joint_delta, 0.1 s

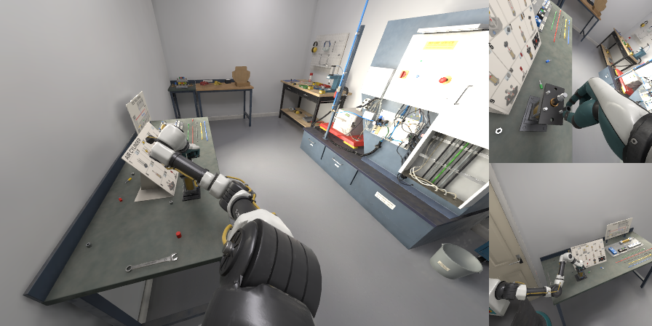R joints 28 51 87 12 -102 65, 435 -627 1059, 1 -1 -100, 18 -98 2, 2, tips 15 35 124, 16 57 126, 7 45 63, -10 43 56, -22 42 51. Torso joints 391. Base. Head -74 35. Camera 22 -91 1510, 21 -79 -58, -96 -27 1

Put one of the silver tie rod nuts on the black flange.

R498498501498502501498t501513496i502489496m500500500r500500500l500500500 E500500
